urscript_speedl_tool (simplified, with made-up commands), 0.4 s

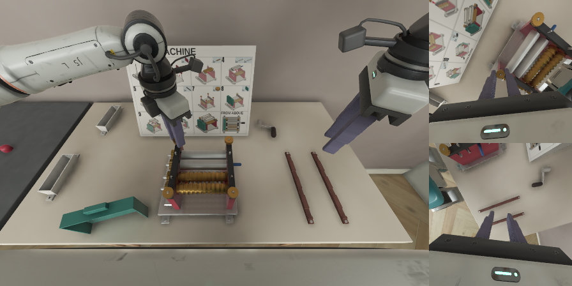R 269 277 216, 1 100 0, 47 0 88, 37. L -109 354 280, 0 100 0, 65 0 -76, 24. Base. Head 0 53. Camera 495, 0 80 60, 100 0 0

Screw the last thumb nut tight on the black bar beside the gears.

right: speedl(in_tool([0.000, 0.000, 0.000, 0.00, 0.00, 0.00]), a=5)
right: rq_move(181)
left: speedl(in_tool([0.000, 0.000, 0.000, 0.00, 0.00, 0.34]), a=5)
left: rq_move(187)
set_base([0.000, 0.000, 0.000])
set_head([0.00, 0.00])
